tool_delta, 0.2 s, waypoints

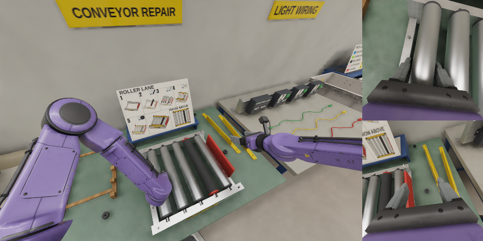R 293 471 382, -24 64 73, 95 -1 31, 74. L -124 636 253, -22 81 55, 93 0 37, 59. Base. Camera 685, 0 69 73, 100 0 0

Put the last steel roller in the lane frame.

R520513554503502498485 L513501484500500500510 B500500500
